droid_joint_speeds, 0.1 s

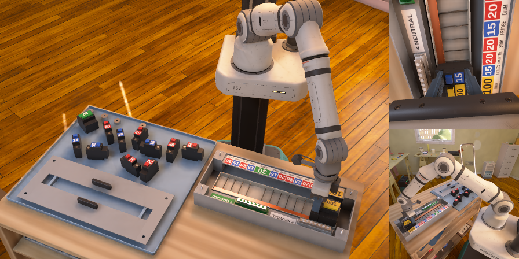R joints -25 52 84 0 43 128, 625 257 872, 0 0 -100, -97 22 0, 39. Torso joints 555. Base. Camera 1563 72 2003, -72 -14 -68, -18 98 -2

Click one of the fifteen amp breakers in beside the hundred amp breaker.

[0.00, 0.02, -0.02, 0.00, 0.00, 0.00, 0.53, 0.004, 0.000, 0.000, 0.00]
